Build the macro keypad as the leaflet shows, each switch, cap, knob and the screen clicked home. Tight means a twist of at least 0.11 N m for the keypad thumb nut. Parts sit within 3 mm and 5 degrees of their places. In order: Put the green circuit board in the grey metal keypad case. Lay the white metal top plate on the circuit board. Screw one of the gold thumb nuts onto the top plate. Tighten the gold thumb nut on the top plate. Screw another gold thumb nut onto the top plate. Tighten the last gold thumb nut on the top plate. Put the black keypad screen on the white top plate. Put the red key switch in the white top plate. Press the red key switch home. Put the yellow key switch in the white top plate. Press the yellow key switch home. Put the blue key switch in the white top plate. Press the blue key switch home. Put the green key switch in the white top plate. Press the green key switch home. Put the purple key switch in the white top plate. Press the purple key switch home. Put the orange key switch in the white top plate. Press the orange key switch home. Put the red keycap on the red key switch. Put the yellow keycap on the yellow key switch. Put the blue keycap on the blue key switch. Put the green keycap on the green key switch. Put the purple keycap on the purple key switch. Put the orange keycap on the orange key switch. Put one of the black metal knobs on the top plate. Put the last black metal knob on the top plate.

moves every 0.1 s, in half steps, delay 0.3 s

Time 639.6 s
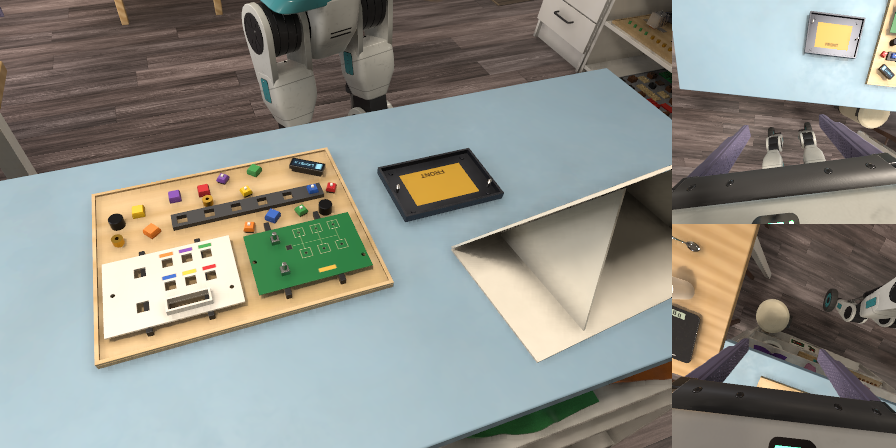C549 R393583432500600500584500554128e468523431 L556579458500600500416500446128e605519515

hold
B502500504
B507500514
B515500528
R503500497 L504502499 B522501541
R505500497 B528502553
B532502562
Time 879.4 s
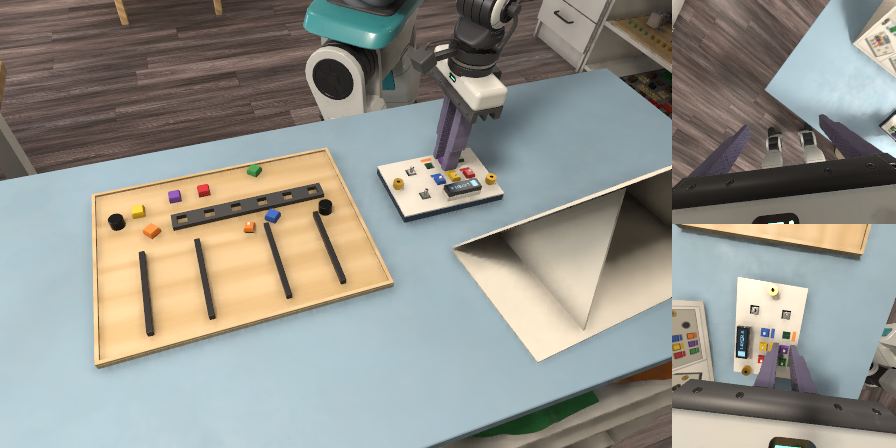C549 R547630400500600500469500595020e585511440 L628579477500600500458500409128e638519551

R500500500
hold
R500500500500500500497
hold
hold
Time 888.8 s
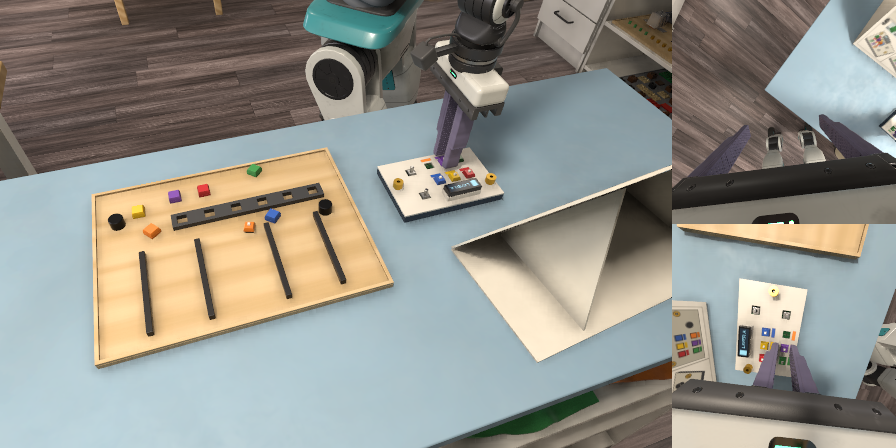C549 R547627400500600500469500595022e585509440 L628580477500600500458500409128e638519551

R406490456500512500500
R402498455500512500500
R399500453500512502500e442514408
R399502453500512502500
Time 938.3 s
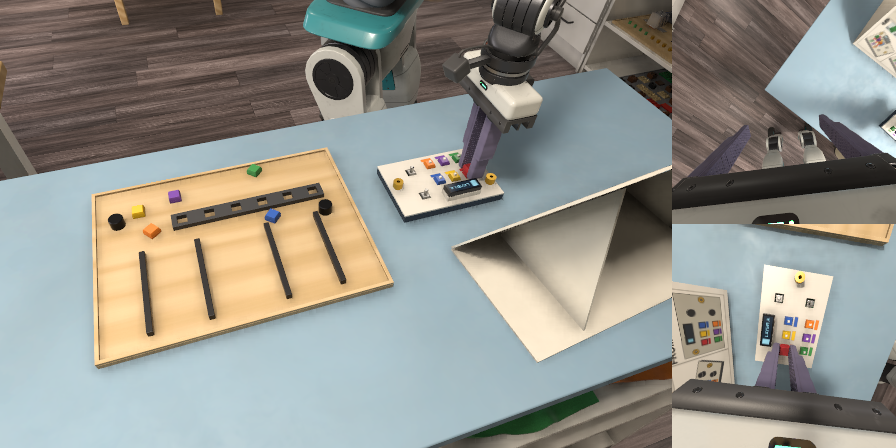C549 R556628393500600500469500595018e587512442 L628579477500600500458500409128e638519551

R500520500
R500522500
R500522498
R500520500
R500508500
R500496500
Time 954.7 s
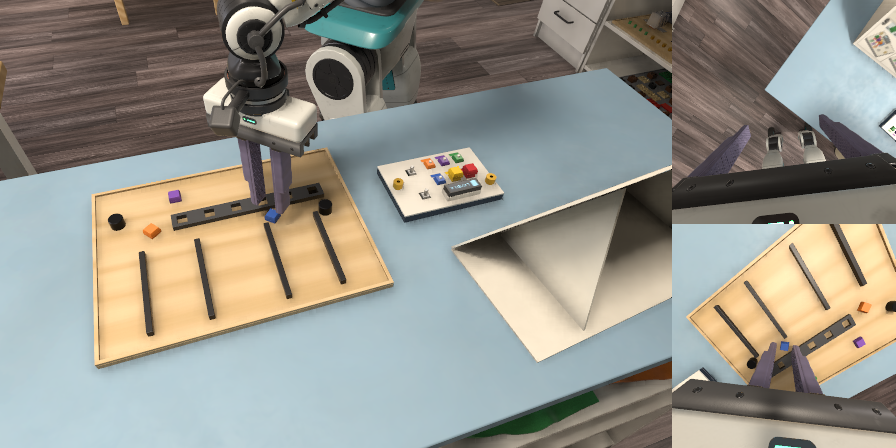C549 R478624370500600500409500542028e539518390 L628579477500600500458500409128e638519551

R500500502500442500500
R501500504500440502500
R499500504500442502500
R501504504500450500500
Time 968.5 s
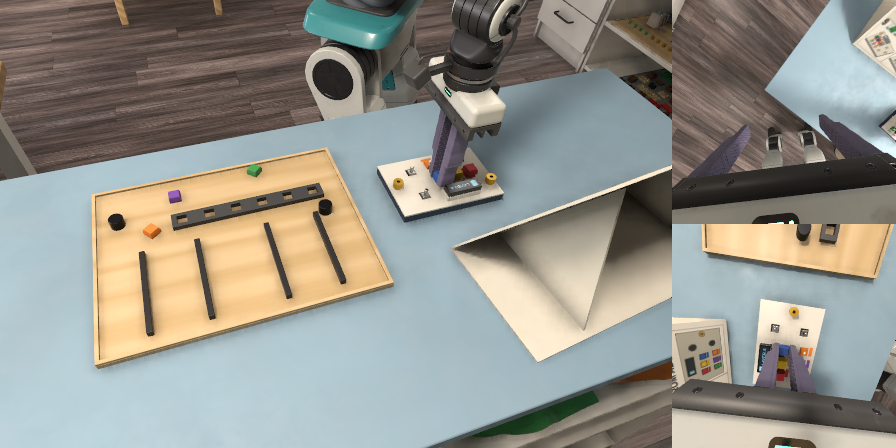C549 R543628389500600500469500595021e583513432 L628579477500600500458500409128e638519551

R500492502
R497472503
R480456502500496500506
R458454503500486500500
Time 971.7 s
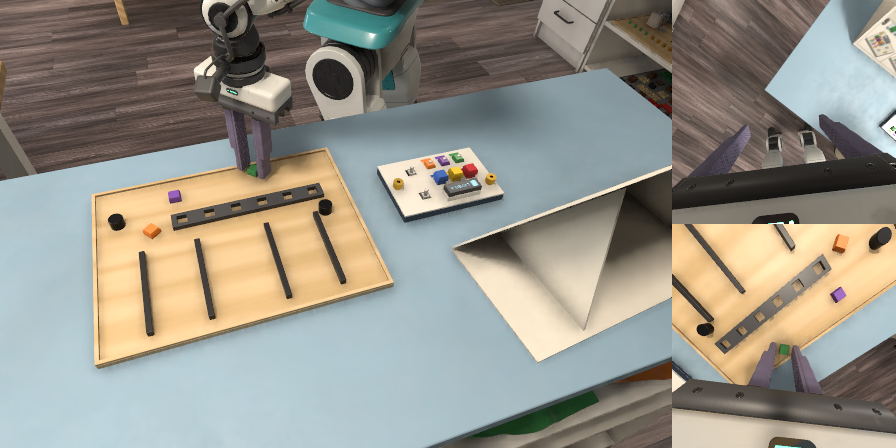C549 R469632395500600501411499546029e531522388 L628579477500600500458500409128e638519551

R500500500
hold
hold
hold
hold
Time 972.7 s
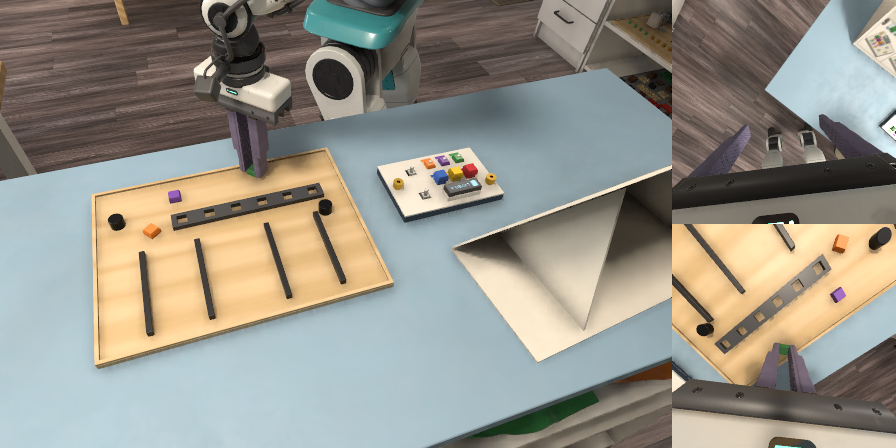C549 R468631395500600501411500546015e531522388 L628579477500600500458500409128e638519551

R523480503
R504496501
R498502498502500500500
R500502500
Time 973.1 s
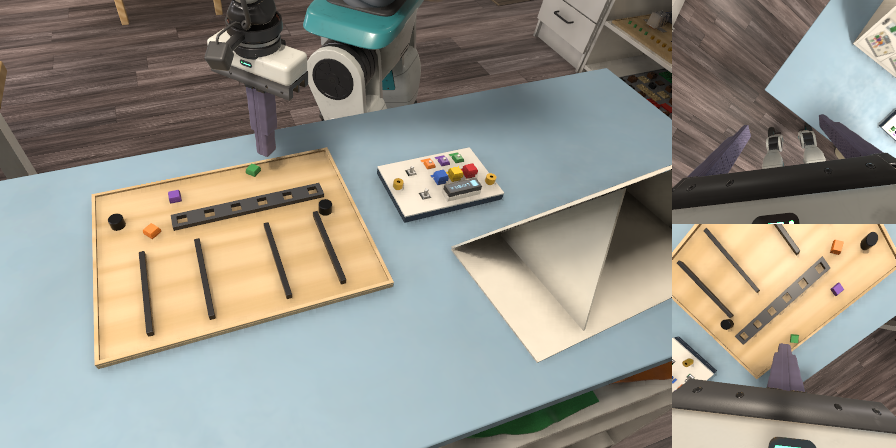C549 R475621396499600499414500551000e540518391 L628580477500600500458500409128e638519551

hold
R494502499500498500528
R481506498500494500500
R471510498500492500500
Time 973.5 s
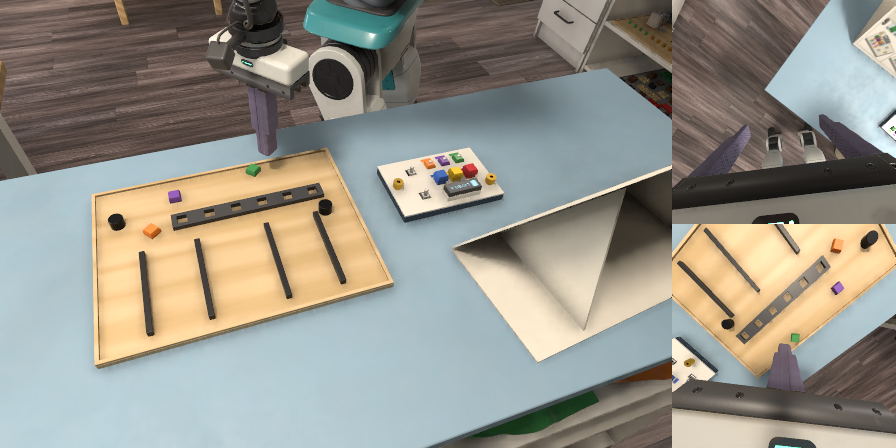C549 R475621396499600500414499551000e541517391 L628579477500600500458500409128e638519551

R469512499500492498500
R475510499498492498500
R487504499
hold
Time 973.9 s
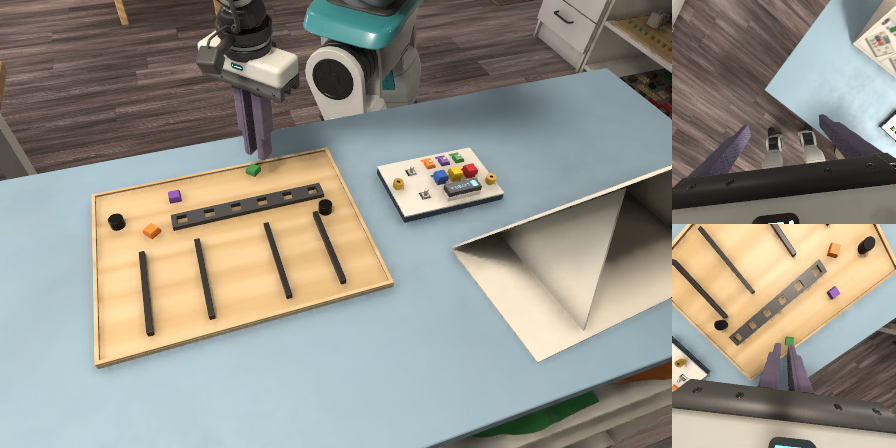C549 R470623395500600500412499547024e537519390 L628579477500600500458500409128e638519551

R500500500500500502500
hold
hold
hold
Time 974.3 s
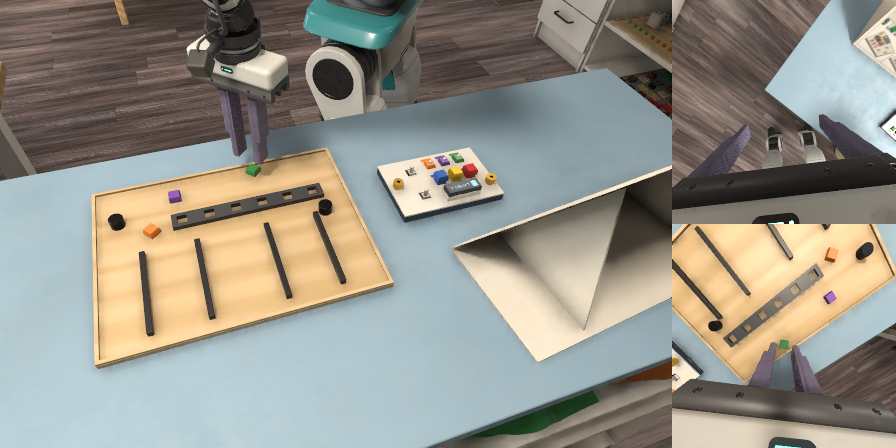C549 R468624395500600499411500545028e533520388 L628579477500600500458500409128e638519551

R500516500500500500497
R502530500500502500497
R500532500
R500528502
R500518500
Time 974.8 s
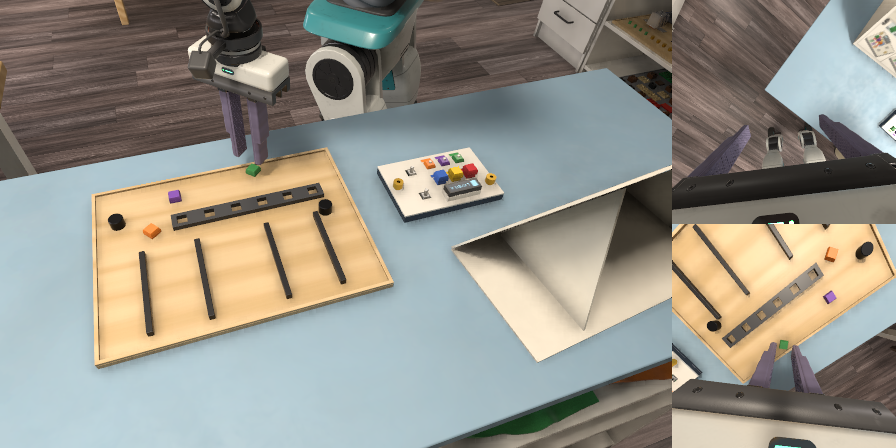C549 R468625395500600500411500545028e533520388 L628579477500600500458500409128e638519551

R500508498
hold
hold
R500500502502500500497
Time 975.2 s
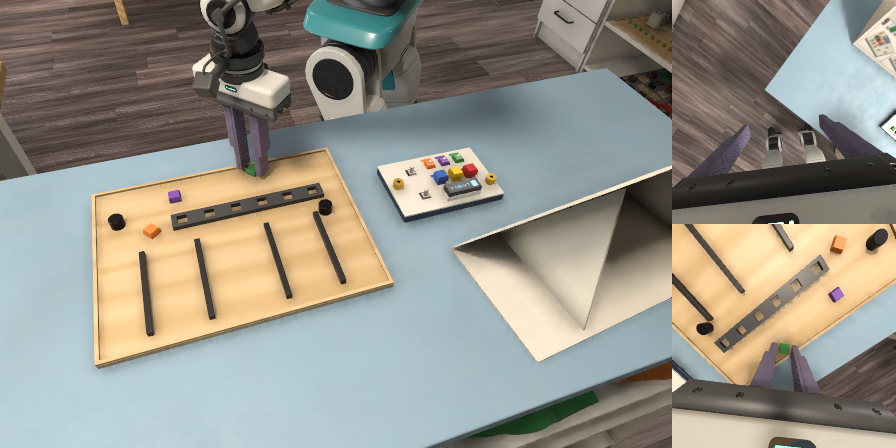C549 R468631395500600500411500546025e530522388 L628579477500600500458500409128e638519551

hold
hold
R500500500498500500497
hold
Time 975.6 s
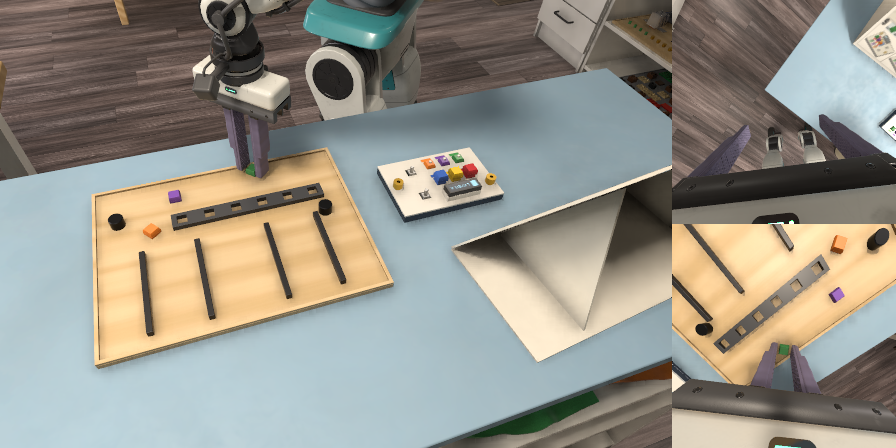C549 R468631395500600500411500546025e530522387 L628579477500600500458500409128e638519551

R500500500500500500497
hold
hold
hold
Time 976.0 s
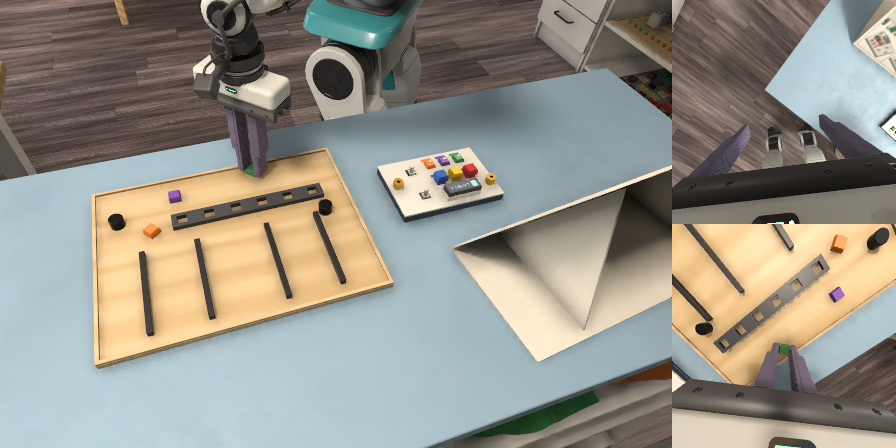C549 R468631395500600500411500546019e530522387 L628579477500600500458500409128e638519551

R503500493
R504500489
R505500487
R503500487
R502500491
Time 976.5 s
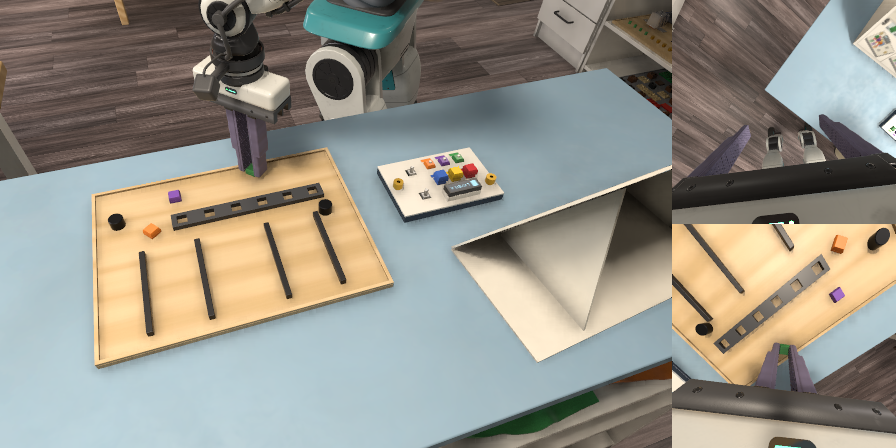C549 R468631395500600500411500546018e531522387 L628579477500600500458500409128e638519551

R502500498500500500508
hold
hold
hold
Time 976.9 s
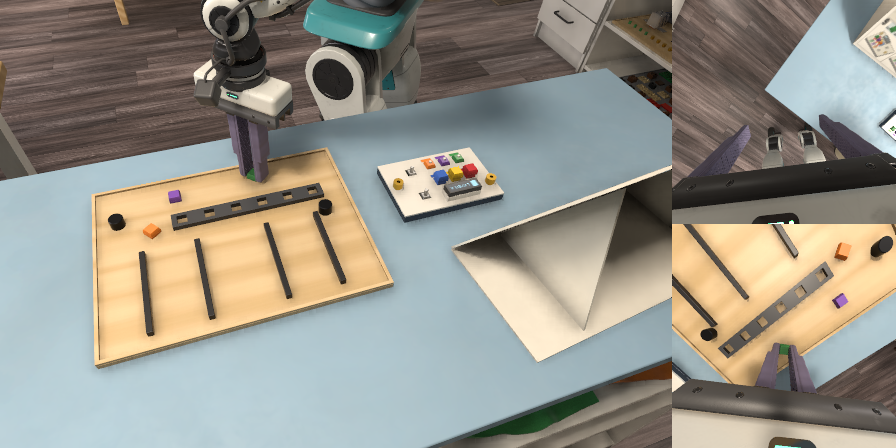C549 R469631392500600500411500546018e531522388 L628579477500600500458500409128e638519551

hold
hold
hold
hold
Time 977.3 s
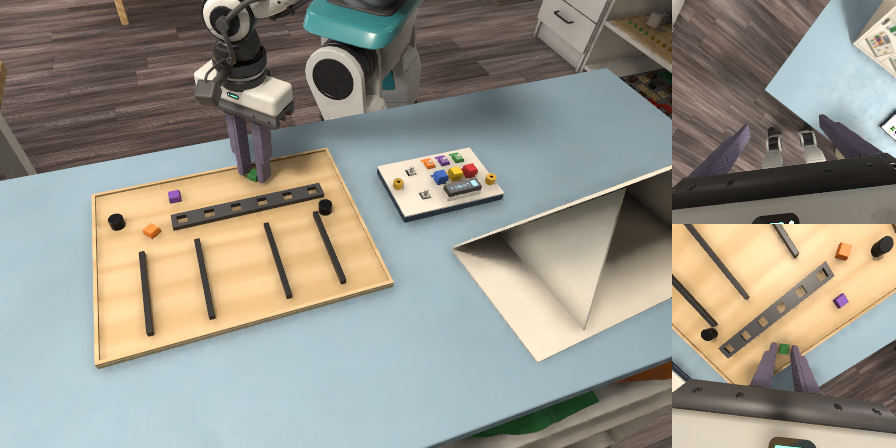C549 R469631392500600500411500546026e532522388 L628579477500600500458500409128e638519551

hold
hold
R498500500
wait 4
R498502498500498500500
R498504498
R500504500
hold
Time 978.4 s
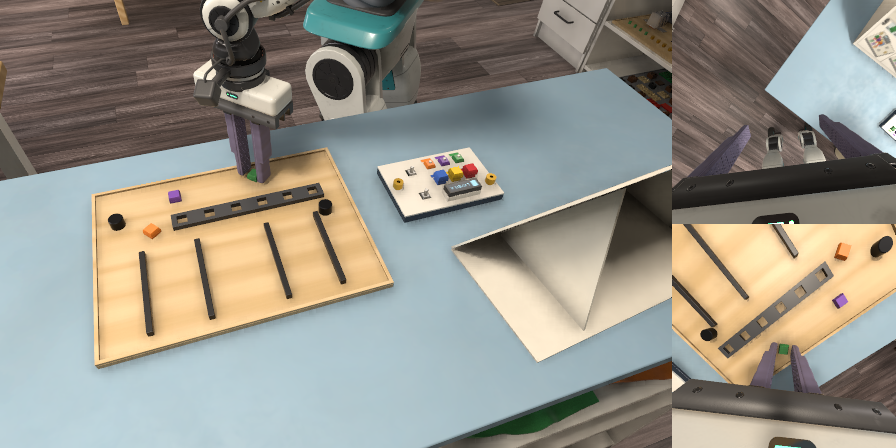C549 R469631393500600500411500546026e531522388 L628579477500600500458500409128e638519551

hold
R500500500500500500474
hold
hold
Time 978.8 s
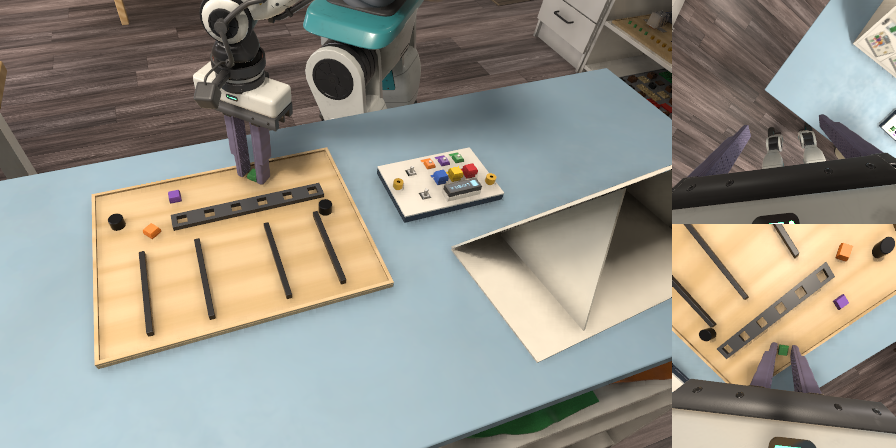C549 R469632392500600500411500545026e531522388 L628579477500600500458500409128e638519551

hold
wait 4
R502478502
R509454502500502500500
R533446503500508498500
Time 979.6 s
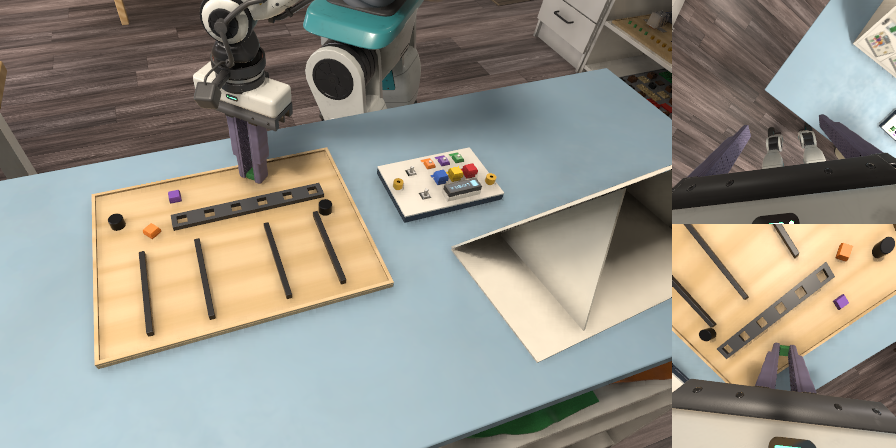C549 R469632392500600500411500545017e531522388 L628579477500600500458500409128e638519551

R561450507500516498500
R584464510502524500500
R597480513502528500500
R604488514500528500500
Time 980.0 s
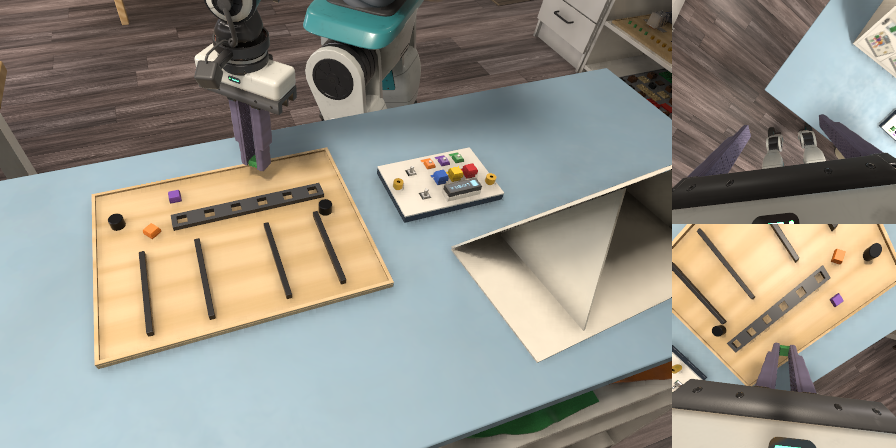C549 R472624393500600500412500547017e537519390 L628579477500600500458500409128e638519551

R603490512500528500500
R604492514502528500500
R604492514502528498500
R604494514500528498500
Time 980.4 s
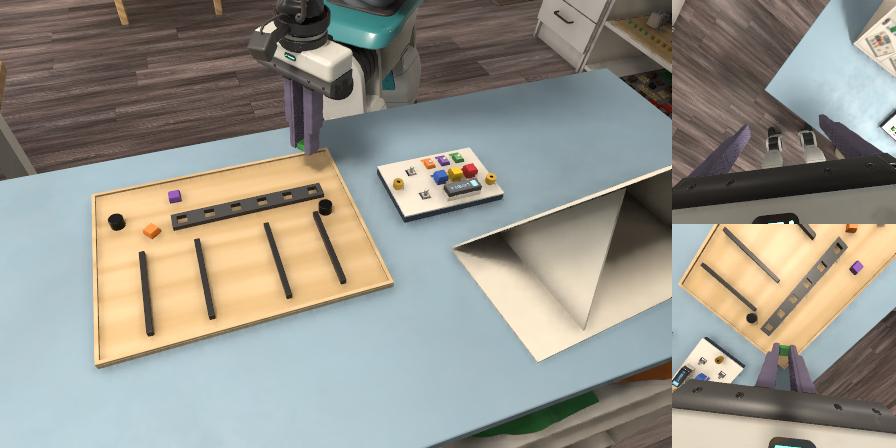C549 R492618395500600499423500564017e556511401 L628579477500600500458500409128e638519551

R605496511500528500500
R605498513502528500500
R605498511502528498500
R605500511500530498500
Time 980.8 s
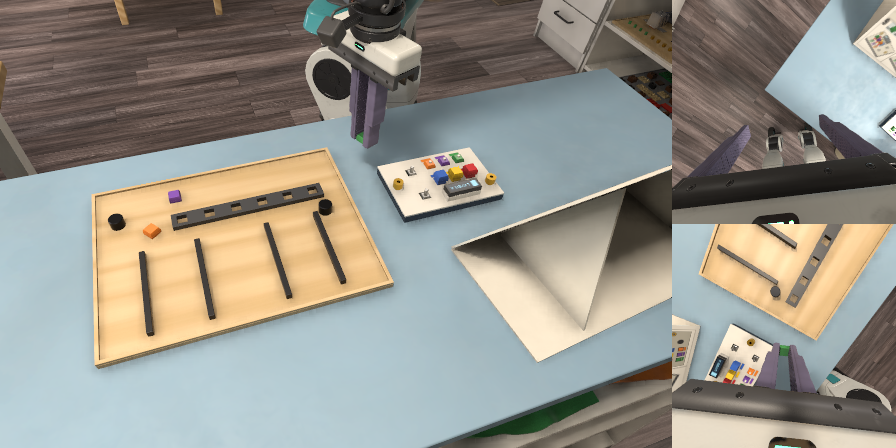C549 R515617398500600499438500579017e572505419 L628579477500600500458500409128e638519551

R601504512500528498500e521490577
R582516510500524498500
R559530507502518500500
R531538503502510500500
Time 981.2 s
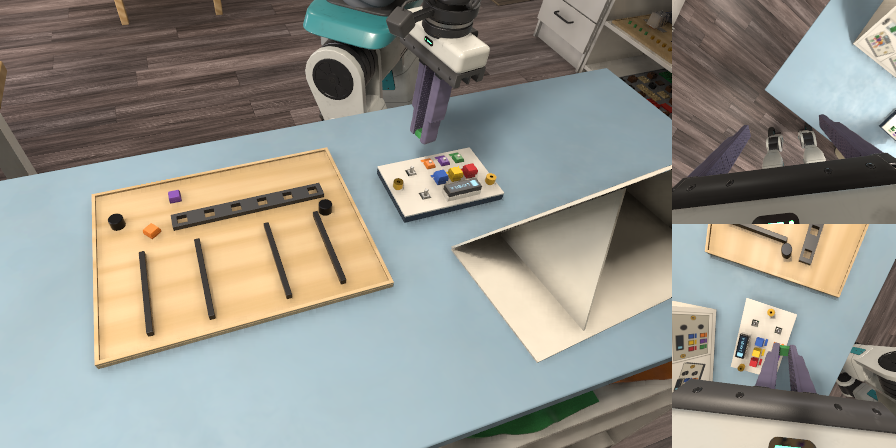C549 R538616401499600500457500590017e582502440 L628579477500600500458500409128e638519551

R513538501
R502524502
hold
R500500500
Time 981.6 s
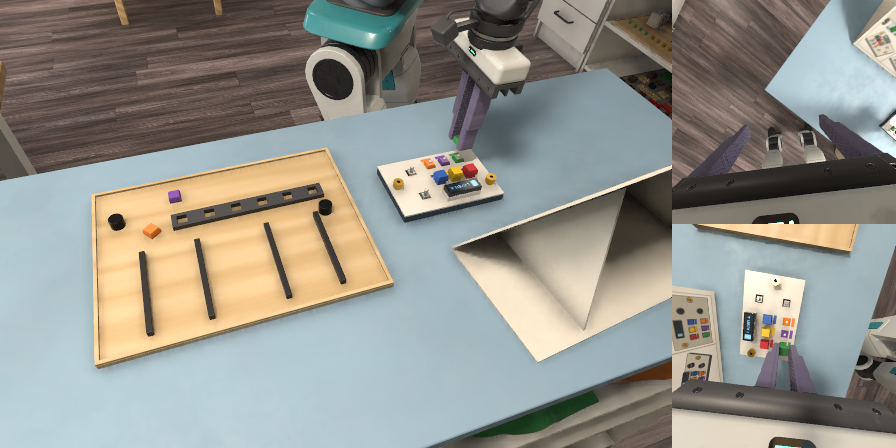C549 R552622402499600500469499595017e585505447 L628579477500600500458500409128e638519551

hold
hold
hold
R500504498
R502510498
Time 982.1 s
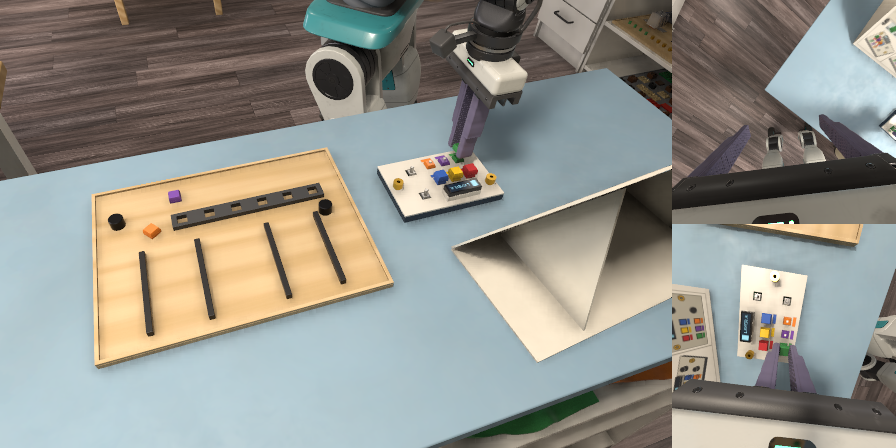C549 R552625402500600500469500595017e586507446 L628579477500600500458500409128e638519551

R502510498
R500508500
R500508500
R500508500
hold
